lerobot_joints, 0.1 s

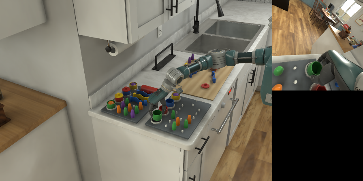R joints 79 -3 -85 70 62 -57 26, 571 261 65, 1 0 -100, 64 77 1, 29, tips 16 15 125, 15 74 125, 7 45 63, -11 43 56, -22 42 51. Torso joints 734. Base. Camera -31 1332 955, 48 -71 -52, -84 -53 -5
{"j1.pos": 79.0, "j2.pos": -3.0, "j3.pos": -84.9, "j4.pos": 69.5, "j5.pos": 61.8, "j6.pos": -57.0, "j7.pos": 26.1, "grip.pos": 31, "thumb_x.pos": 15.6, "thumb_y.pos": 15.5, "thumb_z.pos": 124.7, "index_x.pos": 15.4, "index_y.pos": 74.5, "index_z.pos": 125.4, "middle_x.pos": 6.5, "middle_y.pos": 45.1, "middle_z.pos": 63.0, "ring_x.pos": -10.5, "ring_y.pos": 43.1, "ring_z.pos": 56.2, "little_x.pos": -22.2, "little_y.pos": 42.2, "little_z.pos": 50.7, "t1.pos": 734.0, "forward.pos": 0.0, "left.pos": 0.0, "turn_left.pos": 0.0}

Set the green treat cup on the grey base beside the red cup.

{"j1.pos": 78.9, "j2.pos": -3.4, "j3.pos": -84.9, "j4.pos": 68.6, "j5.pos": 62.0, "j6.pos": -56.7, "j7.pos": 25.7, "grip.pos": 15, "thumb_x.pos": 16.5, "thumb_y.pos": 27.5, "thumb_z.pos": 123.4, "index_x.pos": 15.9, "index_y.pos": 62.5, "index_z.pos": 123.3, "middle_x.pos": 6.5, "middle_y.pos": 44.3, "middle_z.pos": 62.7, "ring_x.pos": -10.8, "ring_y.pos": 43.4, "ring_z.pos": 56.1, "little_x.pos": -21.8, "little_y.pos": 42.2, "little_z.pos": 50.6, "t1.pos": 734.0, "forward.pos": 0.0, "left.pos": 0.0, "turn_left.pos": 0.0}
